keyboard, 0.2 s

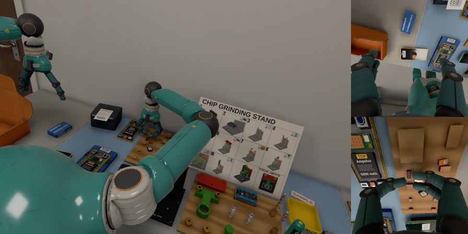R -26 652 833, 0 100 0, 96 0 -28, 11, tips 0 -15 129, 12 13 131, -12 13 131. L -424 445 742, 0 100 0, 99 0 -14, 126, tips 0 75 145, 12 -74 147, -12 -74 147. Base. Camera 687, 8 54 84, 99 -16 0

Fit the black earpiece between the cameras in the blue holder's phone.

R> a1 f5 w1
